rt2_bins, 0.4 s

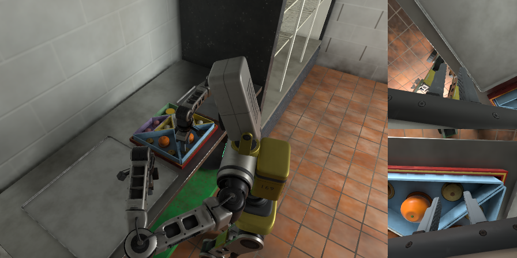R 329 -152 56, 0 0 -100, 3 100 0, 40. L 369 170 132, 0 0 -100, 43 -90 0, 22. Base. Camera 23 664 1031, 22 -68 -70, -96 -29 -1

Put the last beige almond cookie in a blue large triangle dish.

0 130 97 184 128 128 98 81 128 128 128 128 128 128 205 128 128 128
